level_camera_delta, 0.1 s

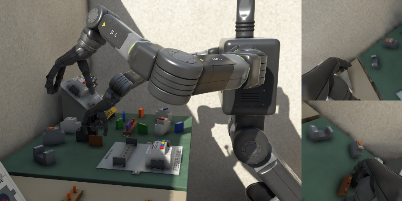R -217 399 1112, 0 100 0, -98 0 21, 43, tips 15 6 124, 15 87 125, 6 43 74, -10 40 66, -21 39 59. L -228 173 852, 0 100 0, 99 0 -16, 96, tips 15 12 123, 21 -106 124, 4 -106 125, -13 -107 122, -28 -104 102. Base. Camera 458, 0 23 97, 100 -1 0

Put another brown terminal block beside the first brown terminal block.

R500511500500501499501t500500500i500500500m500500500l500500500
